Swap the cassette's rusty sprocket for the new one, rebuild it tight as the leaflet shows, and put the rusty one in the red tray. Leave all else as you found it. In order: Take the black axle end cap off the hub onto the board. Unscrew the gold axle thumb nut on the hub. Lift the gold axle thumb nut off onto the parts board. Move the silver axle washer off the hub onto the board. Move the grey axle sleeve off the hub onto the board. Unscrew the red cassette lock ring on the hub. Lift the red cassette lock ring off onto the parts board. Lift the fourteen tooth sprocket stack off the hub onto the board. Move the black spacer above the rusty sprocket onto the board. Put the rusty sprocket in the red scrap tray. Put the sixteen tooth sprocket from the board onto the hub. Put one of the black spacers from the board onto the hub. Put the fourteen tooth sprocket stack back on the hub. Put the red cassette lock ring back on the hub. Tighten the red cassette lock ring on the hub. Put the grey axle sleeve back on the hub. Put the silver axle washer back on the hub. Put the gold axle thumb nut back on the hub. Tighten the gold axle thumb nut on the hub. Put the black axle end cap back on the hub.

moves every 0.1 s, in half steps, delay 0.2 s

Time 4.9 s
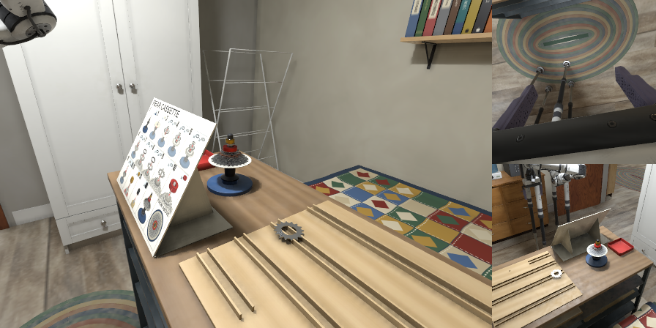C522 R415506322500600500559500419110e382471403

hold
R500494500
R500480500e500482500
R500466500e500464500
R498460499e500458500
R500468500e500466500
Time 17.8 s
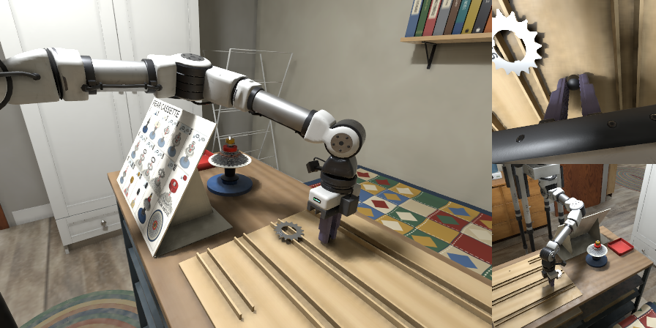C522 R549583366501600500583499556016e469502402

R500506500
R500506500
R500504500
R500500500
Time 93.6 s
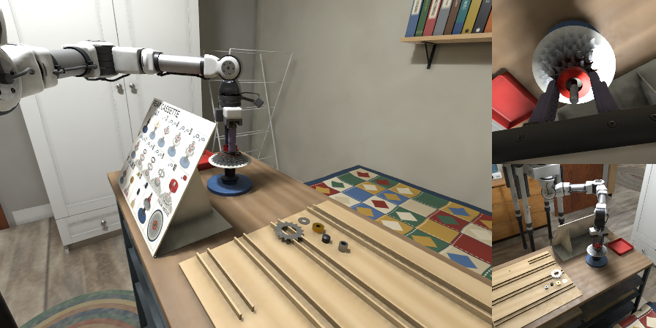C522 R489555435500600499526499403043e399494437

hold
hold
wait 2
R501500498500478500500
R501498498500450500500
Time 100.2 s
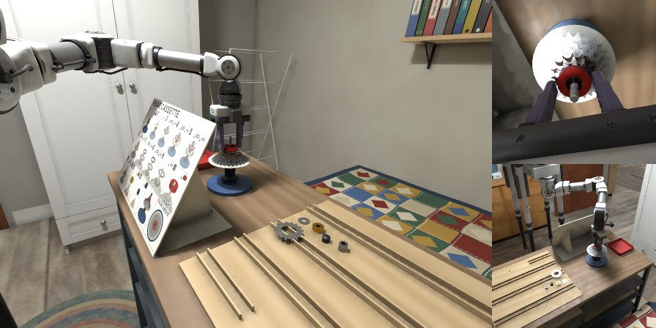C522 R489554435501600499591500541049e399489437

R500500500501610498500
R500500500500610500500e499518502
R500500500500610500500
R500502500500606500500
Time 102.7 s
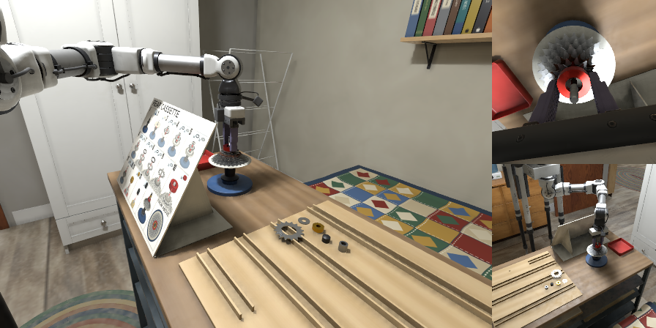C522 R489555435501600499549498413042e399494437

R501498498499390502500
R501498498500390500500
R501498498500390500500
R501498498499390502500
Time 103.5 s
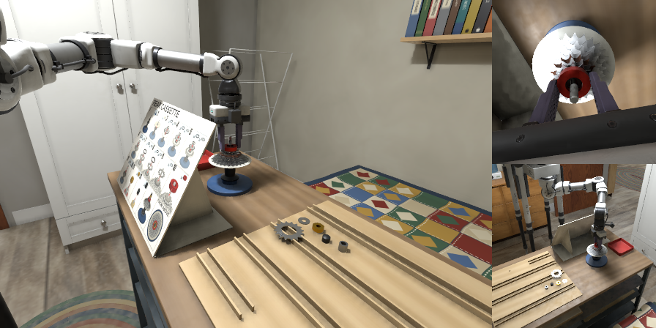C522 R489554435501600500585499553042e399489437

R499498497497390501500
R499498497497390501500
R499498497497390501500
R499498497497388501500
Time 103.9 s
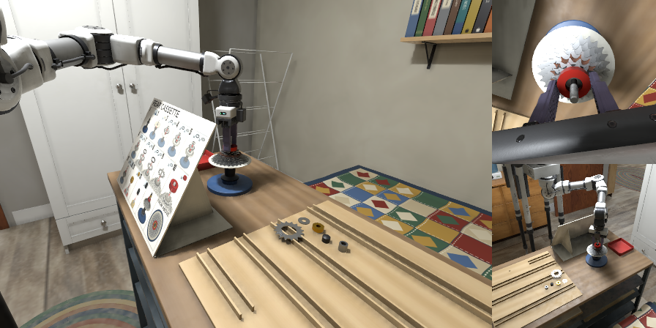C522 R490554435501600500519500598042e399486436

R499498497497388501500
R499498497497390501500
R499498497497390501500
R499498497497390501500
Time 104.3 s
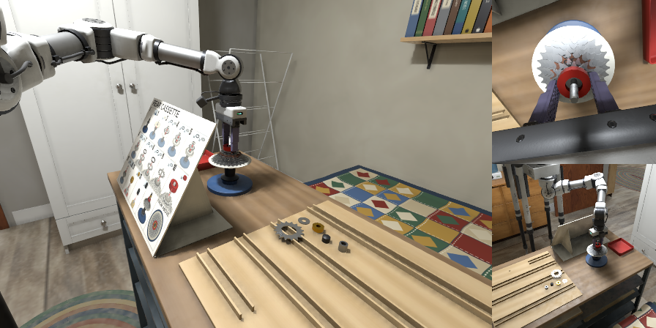C522 R490554435500600500440500580042e400482435

R499498497498390499500e502486496
R499498497498390499500
R499498497498390499500
R499498497498390499500
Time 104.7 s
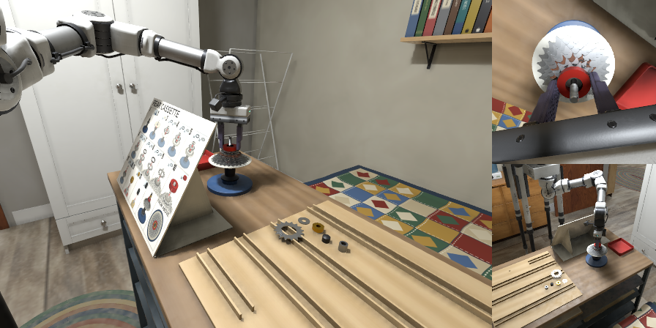C522 R490554436500600500401500511042e401478434

R499498497498390499500
R499498497498390499500
R499498497498394499500
R499498497500412500500
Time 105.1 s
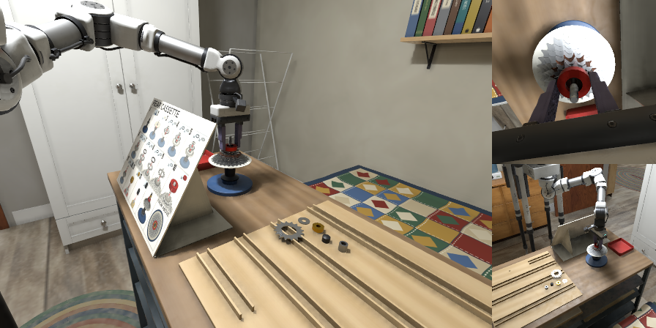C522 R490554436500600499424499434042e402474433

R499498497499436502500
R499498497498466499500
hold
hold
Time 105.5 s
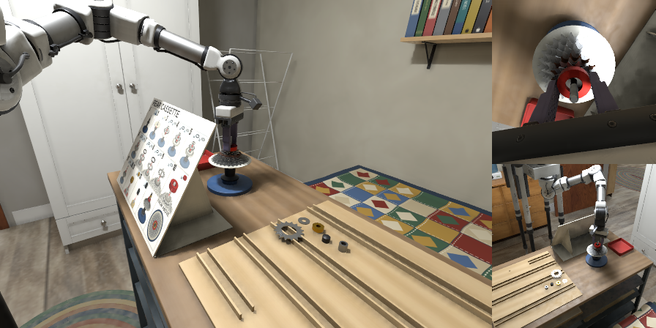C522 R490554435500600499473499404042e404469431

R500500500500500500500
hold
hold
hold
R500500500500500500515
R500500500500500500507
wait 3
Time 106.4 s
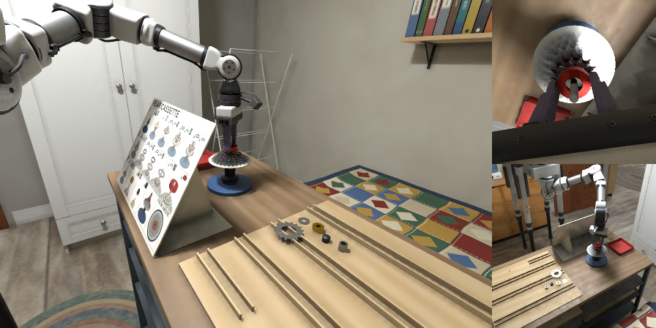C522 R490554435501600499475499403042e404469431

hold
R500500500500502500500
R499500497500516500500
R499498497500536500500
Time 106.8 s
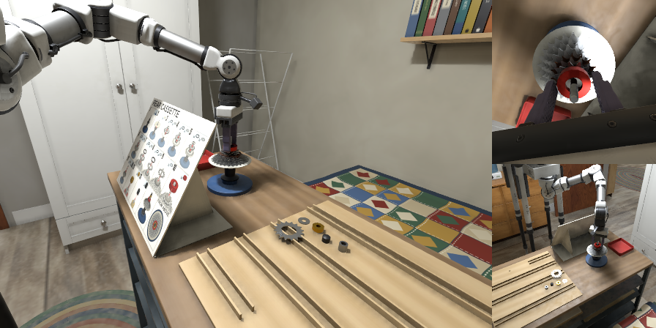C522 R490554435501600499475499403049e404469431

R498500499500560500500
R500500500500580500500
R500500500500590500500
R500500500500592500500
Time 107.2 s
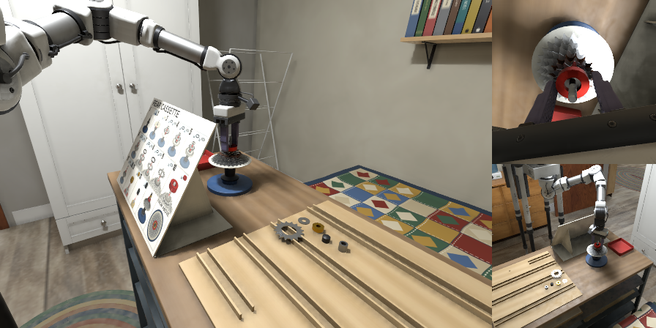C522 R489554435500600499451499413049e403470432

R500500500500594500500
R500502500500594500500
R502502501501592498500
R502500501501592498500e494528508
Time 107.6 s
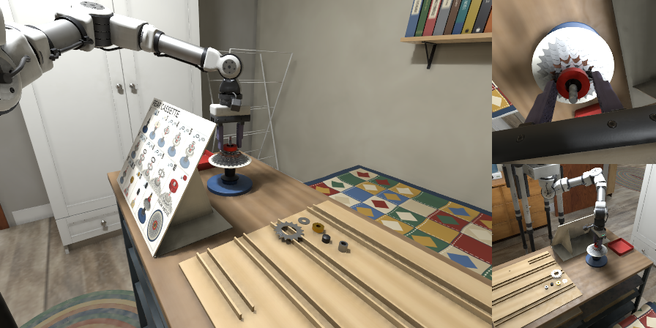C522 R489554435500600499407499464049e402475433

R500500500500594500500
R500502500500592500500
R500500500500578500500
R500500500500558500500
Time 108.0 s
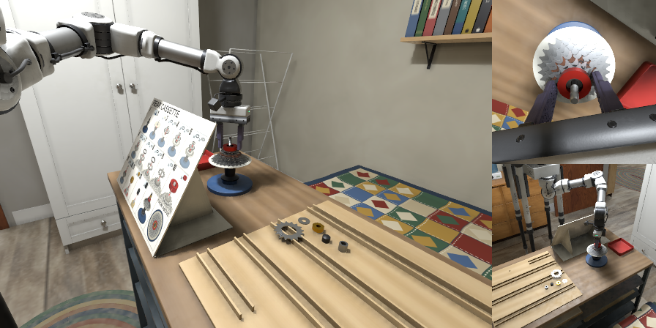C522 R489554435500600499405500533049e401480435

R500500500500532500500
R500500500500512500500
hold
R500500500500500500460
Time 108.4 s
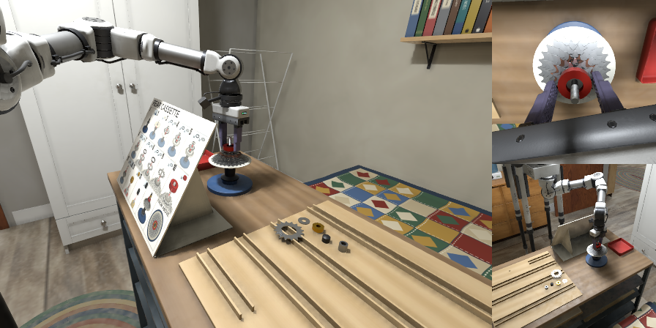C522 R489554435500600500428500570049e401482435

R500500500500500500460
R500500500500500500460
hold
R501500498498500499490
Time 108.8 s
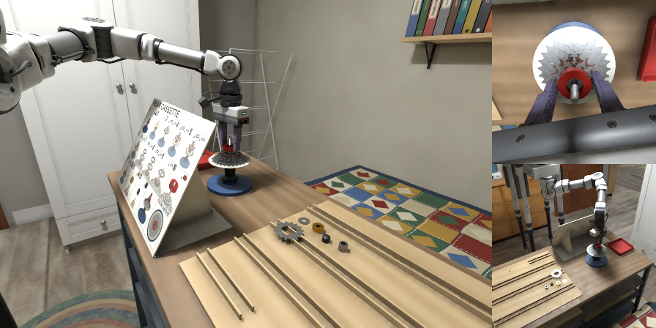C522 R489554435500600500429500571046e401482435

R501500498498500499490
R501500498500500500490
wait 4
R501500498498480499500
R501498498498458499500
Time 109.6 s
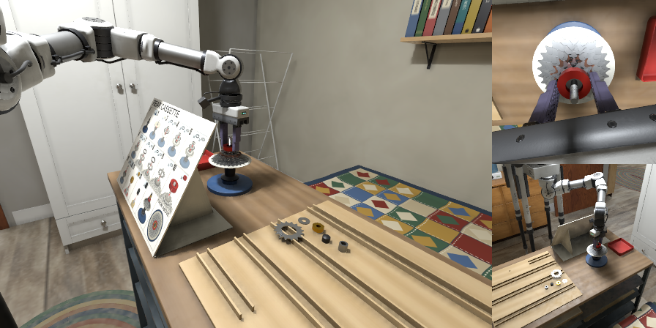C522 R489554435500600500429500571042e401482435

R501498498500434500500
R501498498500416500500
R501498498500408500500
R500498500500406500500
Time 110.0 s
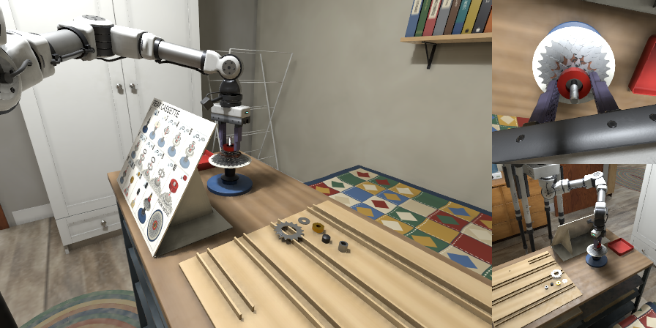C522 R489554435500600500412500548042e401480435

R500498500500406500500
R498498499500406500500
R498498499499408502500
R498498499499408502500
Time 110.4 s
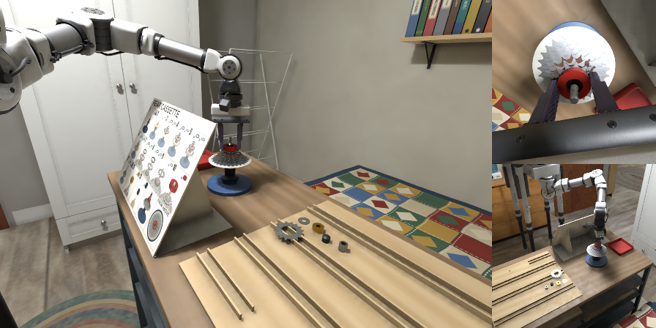C522 R490554435500600499402500480042e402476434

R498498499499406502500
R498498499499410502500
R498498499499426502500
R496500498500446500500
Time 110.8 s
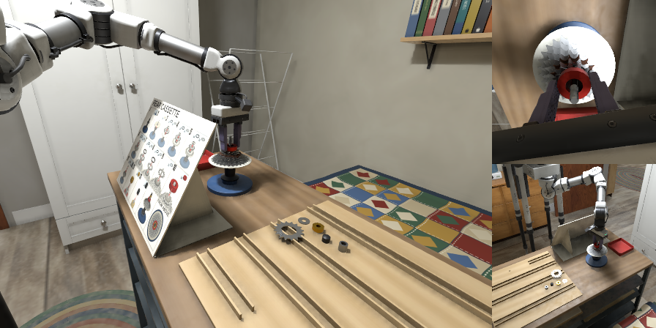C522 R490554435500600499437499422042e403472432

R496498498500472500500
R496496498499492502500
hold
hold
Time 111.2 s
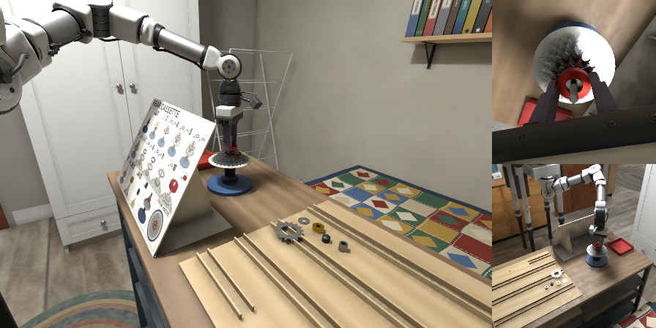C522 R490554435501600499474500403042e403468431

R500500500500500500500
hold
R500496500
R500474500
R503450499e492486494
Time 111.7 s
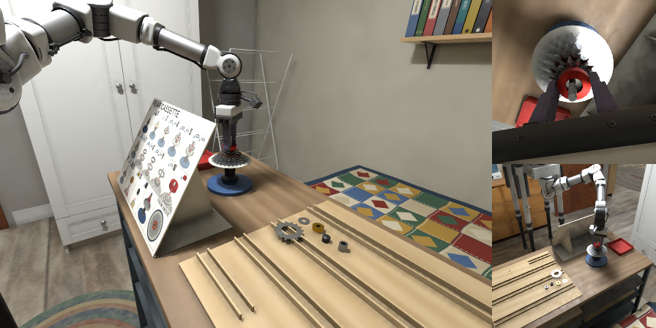C522 R489554435500600499474499403042e403468431

R507428490500504500500e489496499
R515422476500508500500e496510505
R532448451500514500500e522518506
R549482423500518500500e548514500
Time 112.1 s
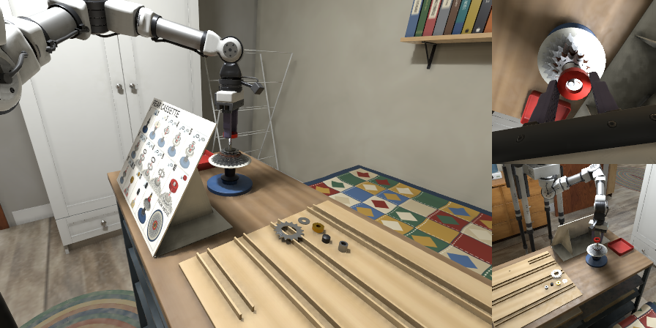C522 R490541433500600499472499404042e402466430

R557506410500520500500
R558516408500520500500
R555520411500520500500
R555522411500520500500
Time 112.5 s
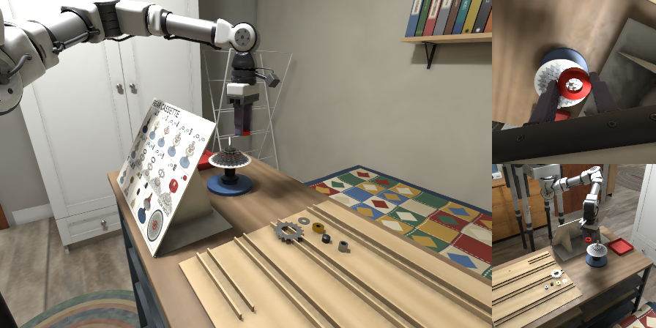C522 R501538417500600499460499408042e410469430

R555524411498518499500
R555522411498518499500
R555522411501520498500
R555522411501520498500
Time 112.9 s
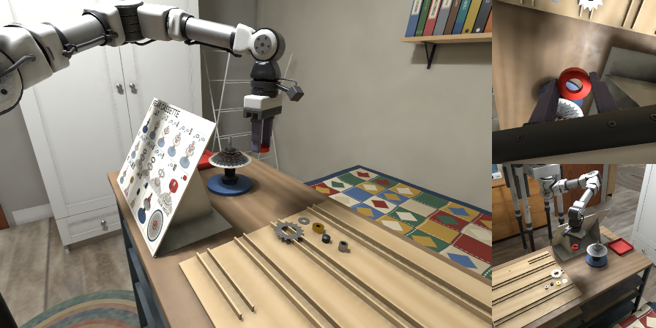C522 R513543398500600498447498415042e426471427

R555522411500520500500e578524465
R556522412500518500500e578528461
R554528412501518498500e574522455
R550538415499520497500e570516449
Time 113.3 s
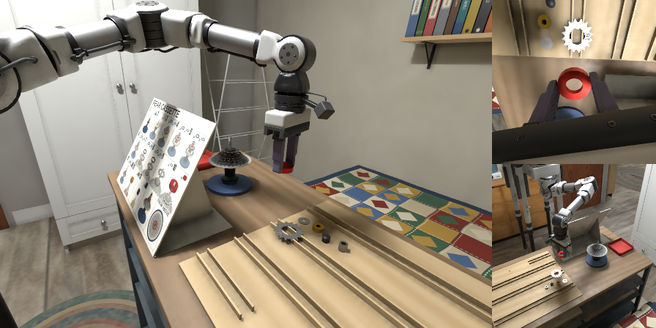C522 R524548378499600499435499424042e443475420

R546554424498520499500
R540570437500520500500
R528584454501520498500
R517590468499518497500
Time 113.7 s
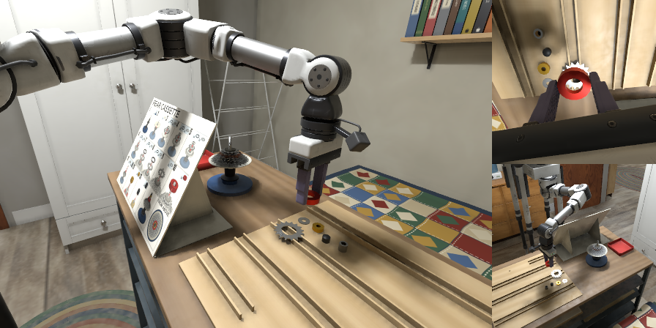C522 R535558361499600498425498434042e459480409

R508584484498512499500
R503570495500506500500
R500548500
R500530500
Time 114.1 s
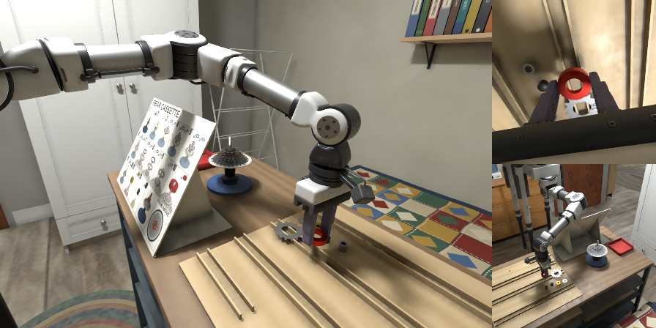C522 R539576355500600498418499443042e467491404

R500514500
R500504500500502500500
R499502502
R499502502500500500500
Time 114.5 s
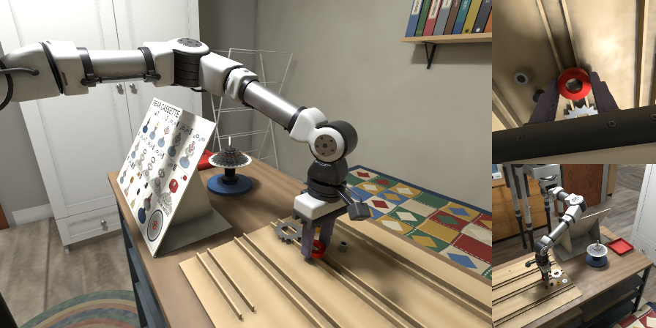C522 R539581355500600499418499443042e468495403

R499502502500500500514
R499502502500500500510
hold
hold
hold
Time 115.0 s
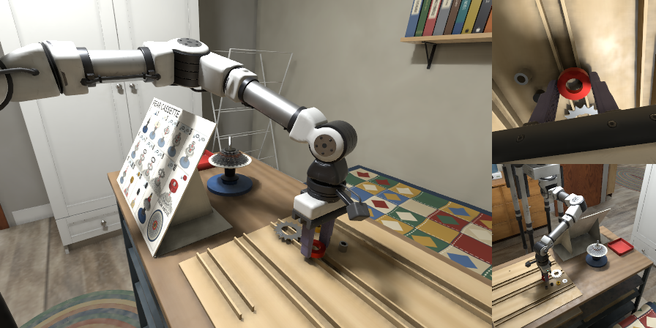C522 R539582355500600499417499444045e468495403

hold
hold
hold
R500474500
R500446500500498500500
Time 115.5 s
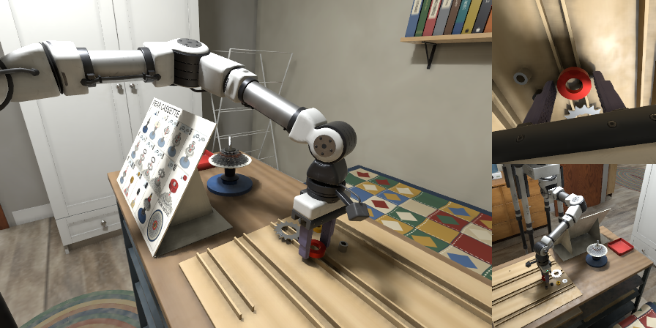C522 R539582355500600499417499444052e468495403

R498420504500494500500
R495408511500490500520
R484406530500488500500
R472414546499488502500
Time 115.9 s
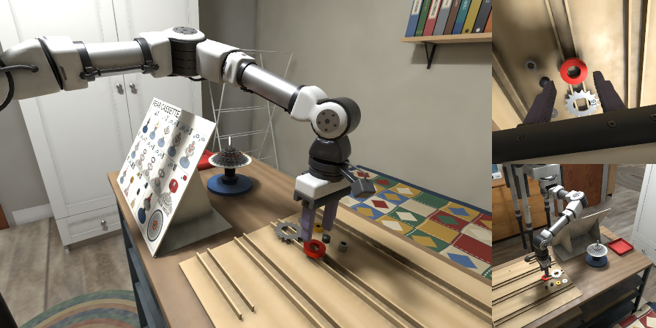C522 R538569356500600499419500442052e466489404

R462430564499488502500
R454446576500488500500
R448462584500488500500
R446472588499486502500
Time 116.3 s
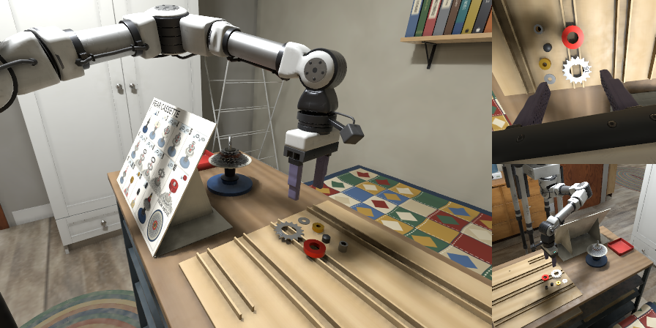C522 R532552367500600499425499434072e457478411

R445478589499486502500e424486544
R445478589499488502500e424488540
R445478589502488501500e423486533
R446478588502488501500
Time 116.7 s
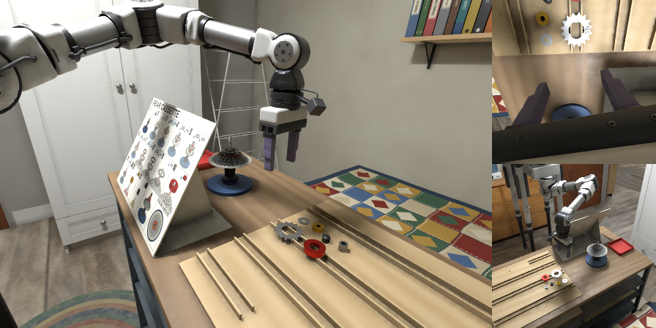C522 R520546386500600498431499427072e440472421

R444478587499488502500
R445478589499486502500
R445478589500486500500
R445480589500488500500
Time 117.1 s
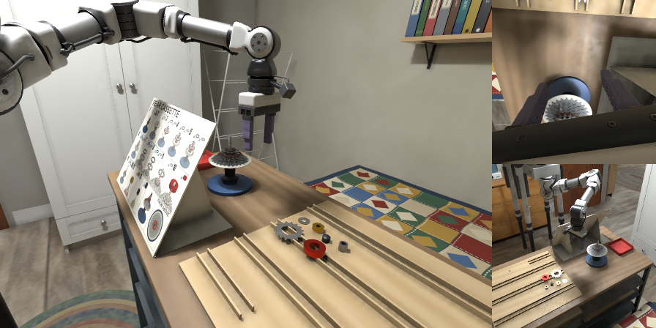C522 R508541405500600498438499421072e423469427

R444482588502488501500
R446488588502488501500
R453500577499488502500
R462516562499490502500
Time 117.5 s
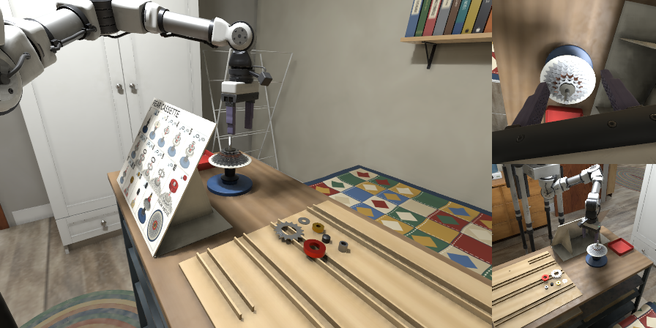C522 R496537424500600499446499416072e408467430

R478528534e482520509
R493530510
R499520502
hold
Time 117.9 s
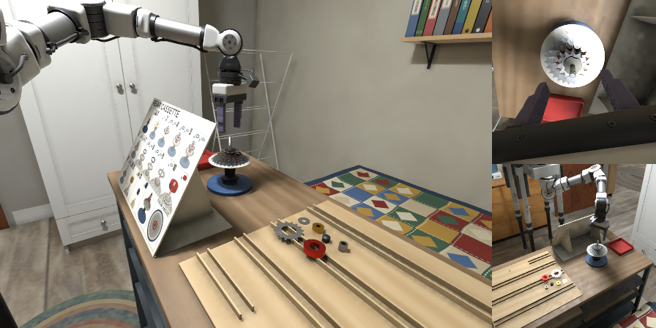C522 R489540435500600498451498413072e400469432

R500500500
hold
R501504498
R503522499
R503542499
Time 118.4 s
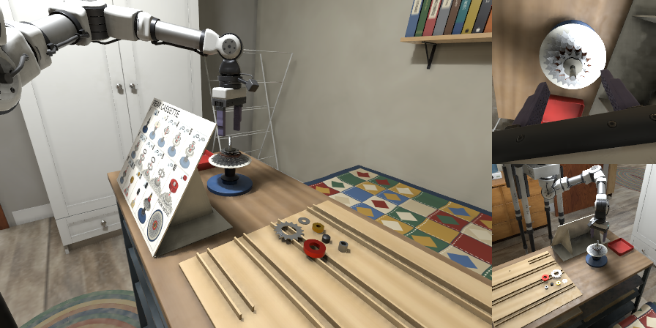C522 R489542435500600499451499413072e400471432

R503556499
R503558499501498498500
R501548498
R499534497
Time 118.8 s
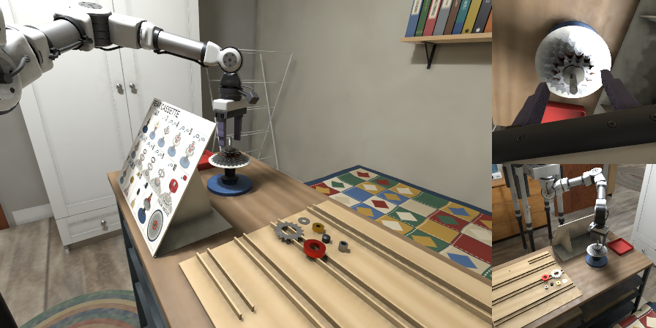C522 R490552435500600499451499413072e401474433

R500518500
hold
hold
hold
